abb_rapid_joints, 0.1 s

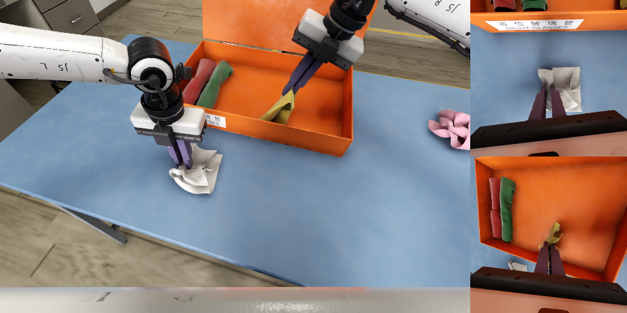R joints 87 33 -81 73 -83 80 56, 590 -135 106, 10 33 -94, -28 -90 -35, 4. L joints 100 31 -112 104 -85 71 61, 436 123 16, 0 0 -100, -17 -99 0, 12. Torso joints 302. Base. Head 0 55. Camera 141 0 460, 57 0 -82, 0 -100 0
T_ROB_R: MoveAbsJ [87.3,33.1,-81.1,72.6,-82.9,79.5,55.9], vmax, fine, tool0;
T_ROB_R: g_MoveTo 3.7;
T_ROB_L: MoveAbsJ [100.3,31.1,-112.4,104.2,-85.5,71.2,61.0], vmax, fine, tool0;
T_ROB_L: g_MoveTo 11.6;
Set_torso [301.9];
Set_base [0.0,0.0,0.0];
Set_head [0.0,55.0];

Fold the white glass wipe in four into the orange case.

T_ROB_R: MoveAbsJ [85.0,36.1,-80.5,74.7,-82.5,77.0,54.4], vmax, fine, tool0;
T_ROB_R: g_MoveTo 5.0;
T_ROB_L: MoveAbsJ [99.8,30.9,-112.7,103.9,-85.7,70.9,60.8], vmax, fine, tool0;
T_ROB_L: g_MoveTo 5.6;
Set_base [0.0,-0.1,0.0];
